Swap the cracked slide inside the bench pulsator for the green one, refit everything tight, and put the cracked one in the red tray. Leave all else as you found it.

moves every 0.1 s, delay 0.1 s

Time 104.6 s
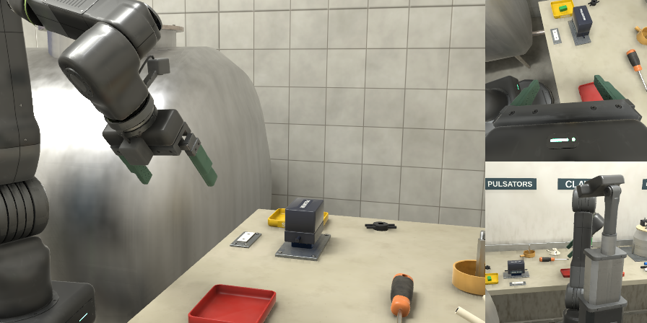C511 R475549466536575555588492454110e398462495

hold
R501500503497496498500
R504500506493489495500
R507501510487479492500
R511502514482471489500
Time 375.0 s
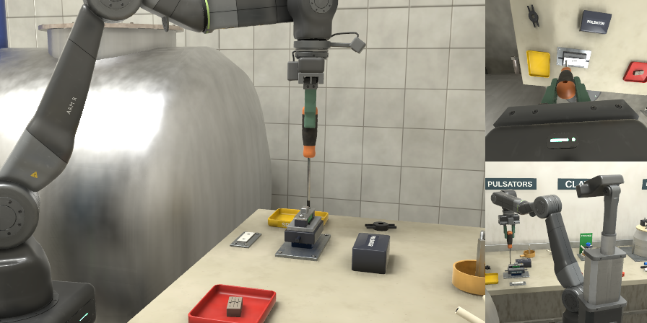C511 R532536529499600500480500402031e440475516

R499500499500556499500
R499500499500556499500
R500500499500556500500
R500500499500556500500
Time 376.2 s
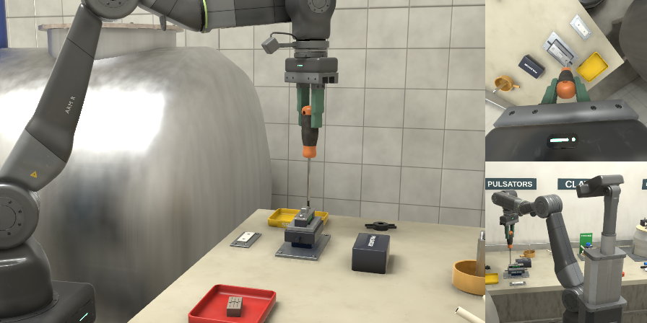C511 R532536529501600500459500591031e439474515

R499500499500556499500
R499500499500556499500
R499500499500556499500
R499500499500556499500
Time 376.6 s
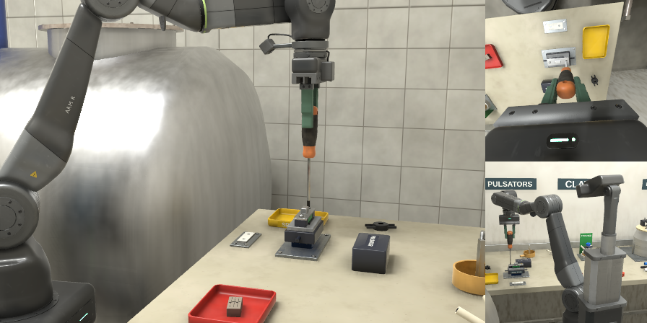C511 R531536529501600499541500591031e439474515

R499500500500552499500
R499500500500532499500
R499500499500512499500
hold
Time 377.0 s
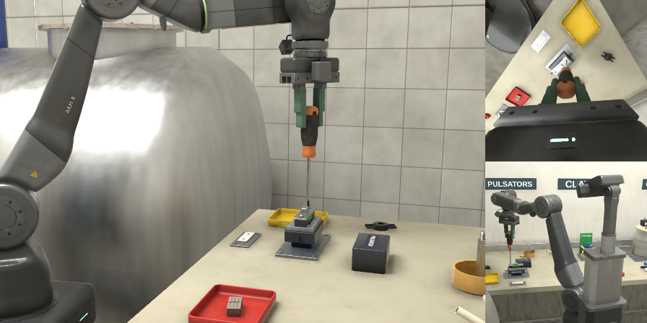C511 R531536529501600499585500553031e439474516

hold
R499500499500516500500
R499500500500533500500
R499500500500540499500
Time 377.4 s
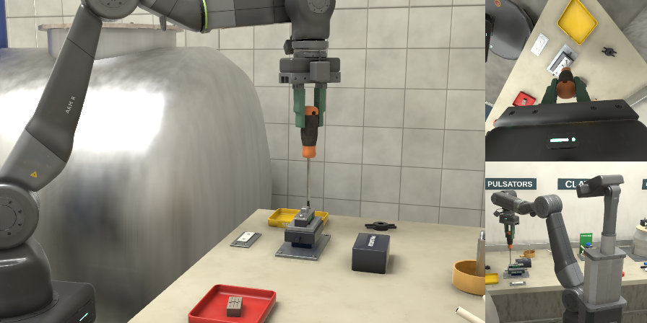C511 R531536529500600499593500537031e439474516

R499500500500540499500
R499500500500541500500
R500500500500539500500
R499500499500525499500
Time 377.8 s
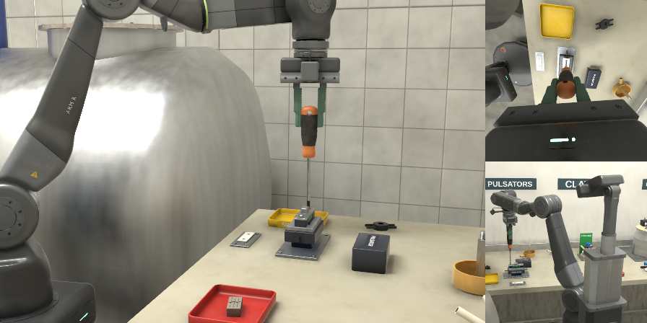C511 R531536529500600499598500480031e440474516

hold
hold
R500500499500502500500
hold
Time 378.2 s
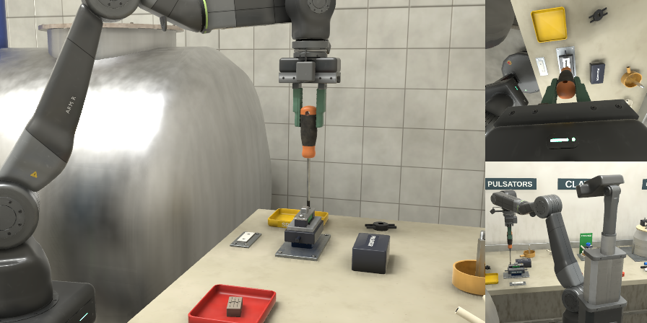C511 R531536529500600499594500467031e440474516

hold
R499500500500517499500
R499500500500533499500
R499500500500540500500
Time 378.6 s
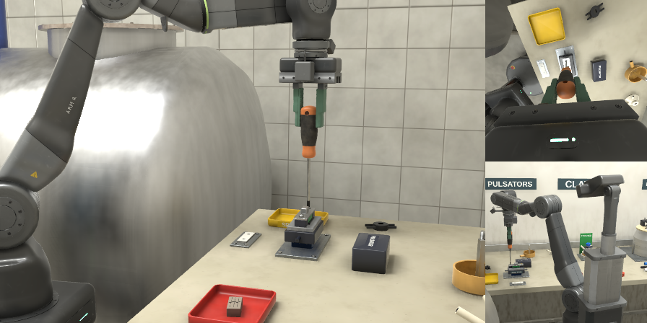C511 R531536529500600499584500446031e440474516

R500500500500538500500
R499500499500525500500
R499500499
hold
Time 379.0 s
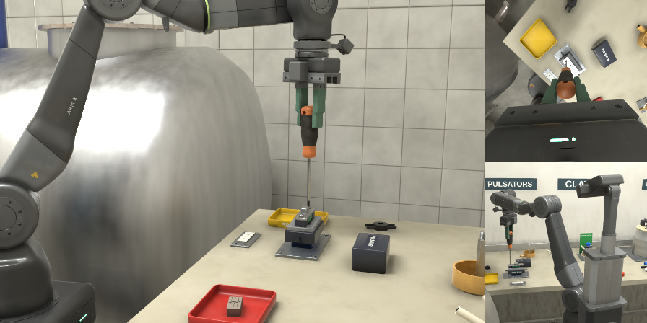C511 R531536529499600499562500422031e440475516

hold
R499498499500496499500
R499495497500488499500
R502491486498477499500
R506489473496468499500
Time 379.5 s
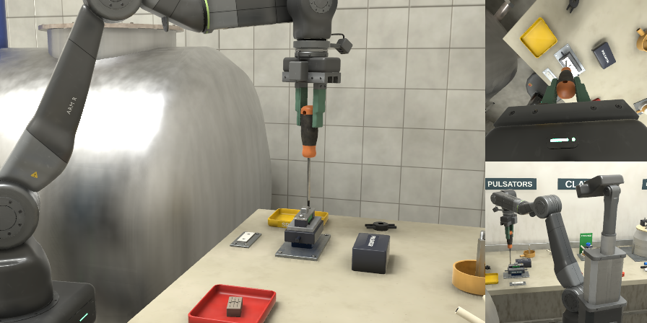C511 R531536529499600499568500427031e440474516

R508490463495460500500
R509493457494455501500
R509498455494453503500
R509504456494452506500
